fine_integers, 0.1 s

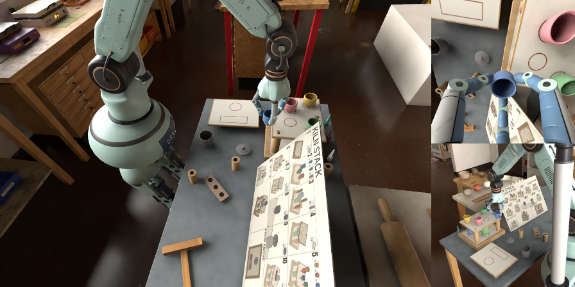R 476 10 192, -1 0 -100, 93 -36 -1, 40, tips 0 -27 146, 25 15 146, -24 14 146. Base. Camera 438 -554 705, -18 62 -76, 98 18 -9
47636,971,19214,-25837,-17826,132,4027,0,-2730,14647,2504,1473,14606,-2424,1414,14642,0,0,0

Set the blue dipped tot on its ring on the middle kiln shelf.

51917,2930,20514,-25834,-17839,49,2556,0,-1836,14361,1505,817,14251,-1282,774,14260,15,0,0
